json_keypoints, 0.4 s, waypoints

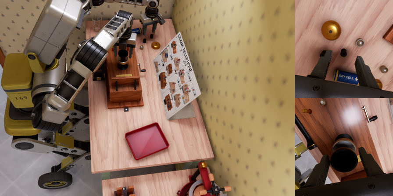R 364 120 937, 0 0 -100, 98 -21 0, 59. L 540 372 842, 0 0 -100, -95 -30 0, 47. Base. Camera 253 -725 1844, 17 54 -83, 98 -16 10
{"right": {"points": [363.7, 120.6, 1057.0, 325.2, 128.9, 937.0, 402.1, 112.0, 937.0]}, "left": {"points": [539.7, 371.4, 962.2, 507.9, 361.4, 842.1, 572.2, 381.6, 842.3]}, "base": [0.0, 0.0, 0.000]}

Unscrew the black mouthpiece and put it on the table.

{"right": {"points": [363.3, 121.3, 1057.4, 337.2, 131.0, 937.4, 389.4, 111.5, 937.4]}, "left": {"points": [539.8, 371.4, 962.5, 508.0, 361.4, 842.4, 572.2, 381.6, 842.6]}}
